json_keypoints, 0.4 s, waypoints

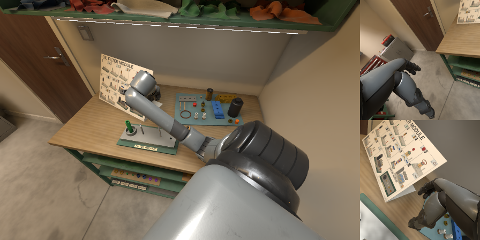R 557 -357 162, -1 -3 -100, 66 -75 2, 69, tips 17 4 124, 27 90 125, 6 89 125, -13 40 67. L 542 273 254, 0 0 -100, -100 0 0, 96, tips 17 13 122, 29 -106 123, 6 -107 125, -18 -107 121. Base. Head -48 48. Camera 103 -58 624, 45 -50 -74, -74 -67 0
{"right": {"points": [558.6, -353.7, 282.0, 527.9, -324.2, 161.3, 587.1, -390.8, 162.9], "thumb": [17.1, 3.8, 123.8], "index": [27.5, 89.6, 125.1], "middle": [5.6, 89.4, 124.7], "ring": [-13.1, 39.9, 66.6]}, "left": {"points": [541.8, 272.7, 374.0, 483.7, 272.5, 254.1, 599.7, 272.5, 253.9], "thumb": [16.9, 12.7, 121.9], "index": [29.1, -106.0, 123.5], "middle": [5.6, -106.9, 124.6], "ring": [-18.0, -107.0, 121.0]}, "base": [0.0, 0.0, 0.000], "head": [-0.839, 0.839]}

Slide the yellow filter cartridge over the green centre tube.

{"right": {"points": [522.0, -497.2, 270.8, 493.6, -464.1, 150.4, 549.0, -534.6, 151.3], "thumb": [17.2, 3.0, 123.9], "index": [27.9, 89.7, 125.1], "middle": [5.6, 89.9, 125.1], "ring": [-13.2, 39.9, 66.7]}, "left": {"points": [541.8, 272.4, 374.1, 483.7, 272.4, 254.1, 599.7, 272.4, 254.0]}}
